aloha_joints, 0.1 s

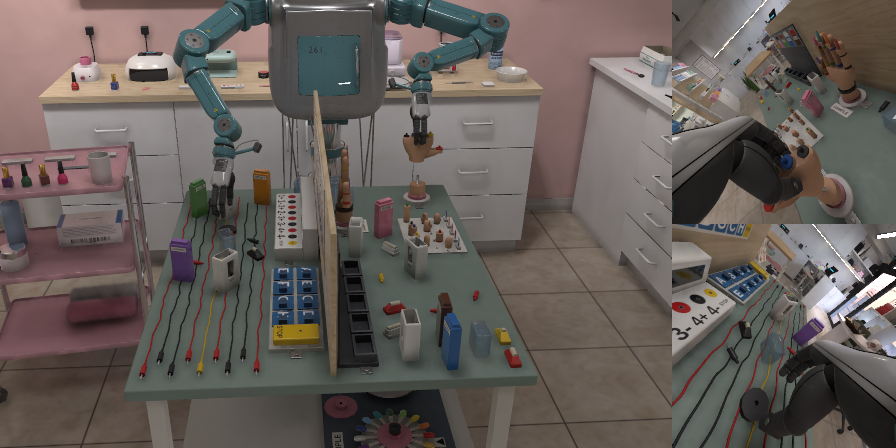R joints 77 39 -118 74 37 -38 91, 566 -316 81, -1 0 -100, 97 -26 -1, 59, tips 15 10 124, 21 83 125, 4 84 125. L joints 66 69 -93 136 24 -68 82, 377 253 202, 0 0 -100, -100 0 0, 25, tips 15 -25 124, 22 -64 125, 4 -64 125. Torso joints 415. Base. Camera 2347 -117 921, -89 6 -45, 6 100 0
[1.145, 1.208, -1.631, 2.374, 0.416, -1.189, 1.429, 0.26, 0.015, -0.025, 0.124, 0.022, -0.064, 0.125, 0.004, -0.064, 0.125, 1.350, 0.689, -2.053, 1.283, 0.648, -0.667, 1.580, 0.61, 0.015, 0.010, 0.124, 0.021, 0.083, 0.125, 0.004, 0.084, 0.125, 0.415, 0.000, 0.000, 0.000]

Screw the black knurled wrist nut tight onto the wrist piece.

[1.147, 1.209, -1.629, 2.378, 0.419, -1.192, 1.428, 0.10, 0.016, -0.045, 0.119, 0.021, -0.054, 0.121, 0.004, -0.056, 0.122, 1.292, 0.651, -2.047, 1.205, 0.606, -0.628, 1.613, 0.61, 0.015, 0.010, 0.124, 0.021, 0.083, 0.125, 0.004, 0.084, 0.125, 0.415, 0.000, 0.000, 0.000]
